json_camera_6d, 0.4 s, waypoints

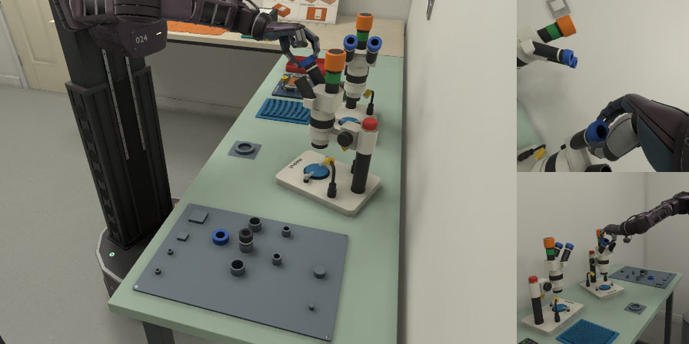R 115 -270 974, 50 86 10, 83 -45 -33, 30, tips 13 18 104, 20 60 105, 5 61 105, -9 36 47, -19 35 42. Base. Camera 651, 0 -81 -59
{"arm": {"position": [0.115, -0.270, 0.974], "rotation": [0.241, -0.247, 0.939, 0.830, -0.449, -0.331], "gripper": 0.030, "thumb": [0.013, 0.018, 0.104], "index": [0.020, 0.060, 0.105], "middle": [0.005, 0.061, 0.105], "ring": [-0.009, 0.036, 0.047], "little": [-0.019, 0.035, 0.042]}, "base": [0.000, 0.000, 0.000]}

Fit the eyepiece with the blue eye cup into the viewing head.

{"arm": {"position": [0.114, -0.270, 0.974], "rotation": [0.241, -0.247, 0.939, 0.830, -0.449, -0.331], "gripper": 0.046, "thumb": [0.013, 0.007, 0.105], "index": [0.020, 0.071, 0.105], "middle": [0.005, 0.071, 0.105], "ring": [-0.009, 0.036, 0.048], "little": [-0.019, 0.035, 0.043]}, "base": [0.000, 0.000, 0.000]}
